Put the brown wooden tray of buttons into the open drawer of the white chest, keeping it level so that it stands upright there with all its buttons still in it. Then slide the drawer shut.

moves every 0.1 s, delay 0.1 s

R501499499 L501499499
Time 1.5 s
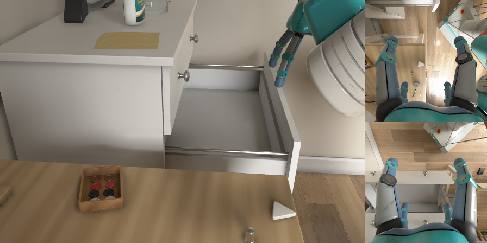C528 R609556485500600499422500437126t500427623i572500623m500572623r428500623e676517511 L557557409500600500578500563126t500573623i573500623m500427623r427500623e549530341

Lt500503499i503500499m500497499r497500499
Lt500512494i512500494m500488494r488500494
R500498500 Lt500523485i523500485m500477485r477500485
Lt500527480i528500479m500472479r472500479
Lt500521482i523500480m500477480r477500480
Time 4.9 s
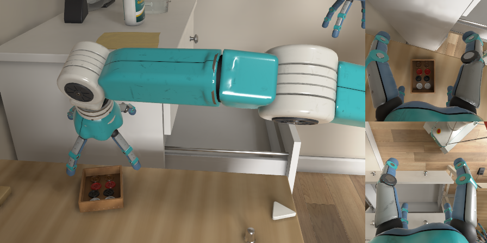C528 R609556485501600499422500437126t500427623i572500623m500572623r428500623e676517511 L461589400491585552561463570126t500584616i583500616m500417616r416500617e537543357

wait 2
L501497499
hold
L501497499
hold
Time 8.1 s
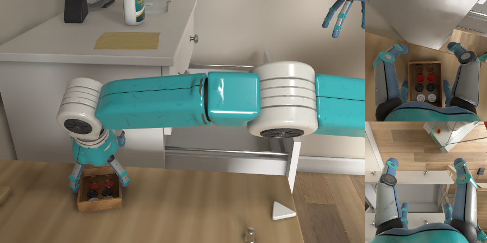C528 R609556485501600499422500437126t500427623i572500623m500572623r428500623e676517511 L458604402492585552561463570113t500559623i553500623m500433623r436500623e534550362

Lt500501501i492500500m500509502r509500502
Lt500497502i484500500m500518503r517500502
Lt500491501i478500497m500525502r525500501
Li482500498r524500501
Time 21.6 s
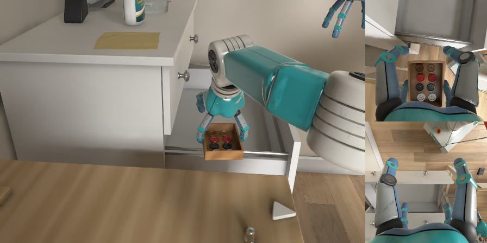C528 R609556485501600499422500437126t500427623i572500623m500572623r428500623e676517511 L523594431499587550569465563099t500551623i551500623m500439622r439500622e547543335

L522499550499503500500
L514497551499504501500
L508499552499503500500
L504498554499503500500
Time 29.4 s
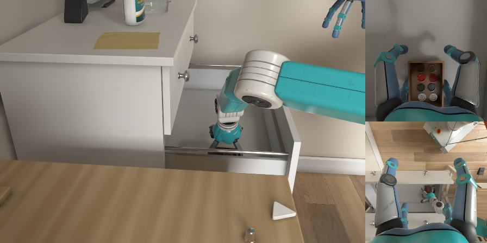C528 R609556485501600499422500437126t500427623i572500623m500572623r428500623e676517511 L535652494505589545576467556103t500555623i556500624m500439622r439500622e539562410

Lt500519494i520500493m500508504r507500505
Lt500514494m500504502r503500502
Lt500507496m500499500r499500500
Li503500498m500496498r495500498
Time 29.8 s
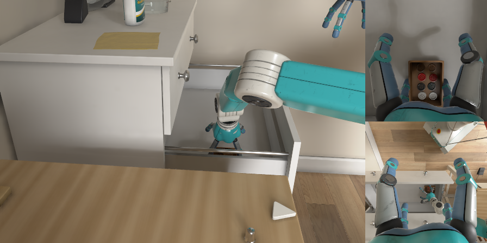C528 R609556485501600499422500437126t500427623i572500623m500572623r428500623e676517511 L535652494505589545576467556126t500581618i581500618m500437626r437500626e539561410

Lm500492497r491500497
Lt500500499m500490495r489500495
Lt500499500m500487494r487500493
Lm500487493r488500493
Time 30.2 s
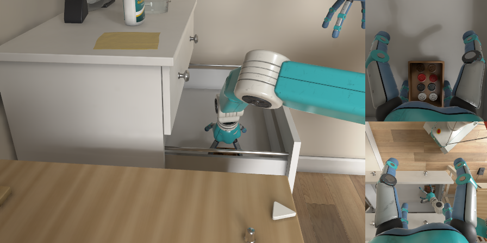C528 R609557485501600499422500437126t500427623i572500623m500572623r428500623e676517511 L535652494505589545576468556126t500584616i584500616m500430624r429500624e539562410

Lr490500494
Lm500494496
hold
Lm500498499
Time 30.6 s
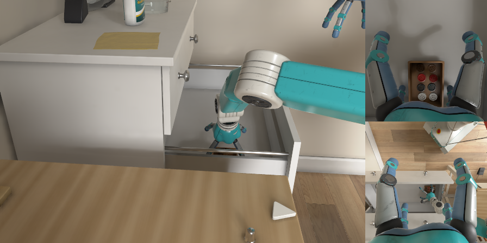C528 R609556485501600499422500437126t500427623i572500623m500572623r428500623e676517511 L535652494505589545576467556126t500584616i584500616m500418617r417500617e539562410

hold
R505499502 L500492499
R512499507 L500482499
R522498513 L501469500
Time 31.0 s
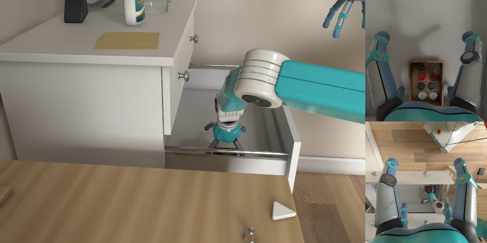C528 R611557486501600499422500437126t500427623i572500623m500572623r428500623e677517511 L535650494505589545576467556126t500584616i584500616m500416616r416500616e539561410

R530498518 L501458500
R536499522e536501521 L501449499
R540499525e541501520 L501445499t500499501i499500501m500502501r500500501e502468488
R542498525e543503519 L502443499t500491506i490500506m500510506r509500506
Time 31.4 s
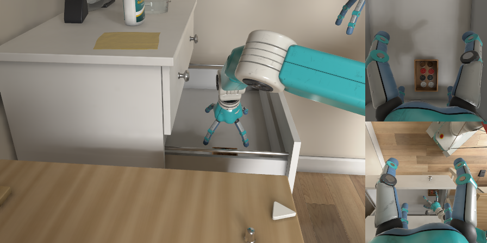C528 R624557494500600499422500437126t500427623i572500623m500572623r428500623e688517519 L535632494505589545576468556126t500584616i584500616m500416616r416500616e538551406

R542499525e543505517 L502443499t500489507i488500507m500512507r512500507
R539499523 L507445497t500488505i488500506m500511506r514500506
R535499521 L516448495t500490502i489500503m500511503r513500503
R527498516501500500500 L531459493497499503500i489500501m500511501r510500501
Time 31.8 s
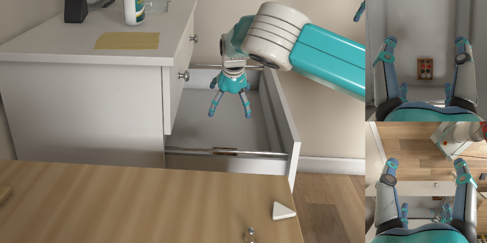C528 R641557505500600499422499437126t500427623i572500623m500572623r428500623e706519526 L537609494505589545577468556126t500572623i573500623m500427623r428500623e540538401

R519498511 L543472490493497506500i488500500m500512500r513500500
R511499506 L551484488492496507500t500498500i489500500m500511500r512500500
R505499502 L553493487492496507500t500496500i489500500m500511500r512500500e526468514
L554498487492497507500t500490500i488500500m500512500r512500500e529471519
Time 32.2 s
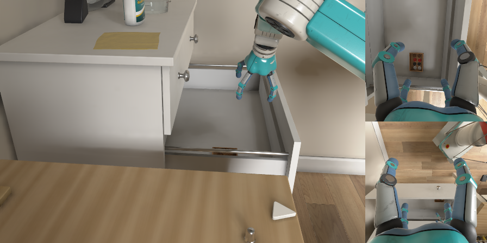C528 R648557509500600499422500437126t500427623i572500623m500572623r428500623e715521529 L555599489496593537576479561112t500566623i559500623m500441623r443500623e547525400

L554499488492497507500t500490500i488500500m500511500r512500500e531474521
L555498488493497506500t500490500i488500500m500511500r512500500e533477523
L555499487493497506500t500491500i488500500m500512500r512500500e536480524
L554502488492497507500t500491500i488500500m500512500r512500500e539484527
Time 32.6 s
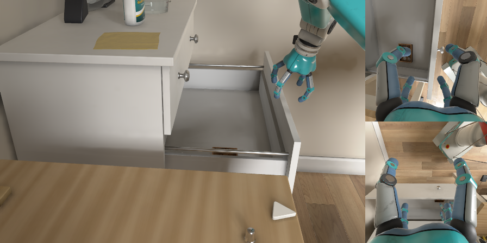C528 R648556509500600499422500437126t500427623i572500623m500572623r428500623e716521529 L578599484485595526575494566087t500555623i545500623m500454623r456500623e560513409

L552508488491496507500t500491500i488500500m500512500r512500500e543489531
L540522490492496507500t500491500i488500500m500512500r512500500
L526538492492497507500t500490500i488500500m500512500r512500500
L511547496493497506500t500488500i488500500m500513500r512500500
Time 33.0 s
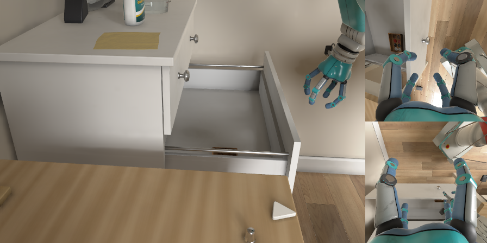C528 R648556509500600500422500437126t500427623i572500623m500572623r428500623e715521529 L597606479473595513571510569063t500544623i532500623m500467623r469500623e577508422

L501546498495498505500t500488500i489500500m500511500r506500500
L498537498496498503500t500488500i494500500m500506500r506500500
L498525499497499502500t500487500i496500500m500504500
L499513499t500492500i498500499m500502499r502500499
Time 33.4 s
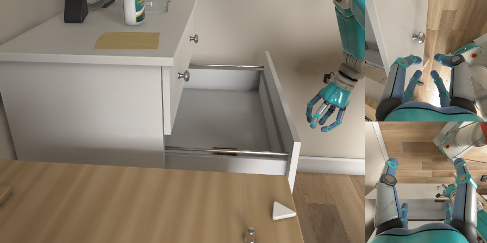C528 R648556509500600500422500437126t500427623i572500623m500572623r428500623e715521529 L598624477467594504568520570037t500529623i521500624m500478624r478500623e584518435

L500504499500500501500t500496498i492500497m500509497r509500497
Lt500496500i499500500m500501500r501500500
Lt500495498i494500498m500506498r506500498
Lt500491497i489500495m500511495r510500495
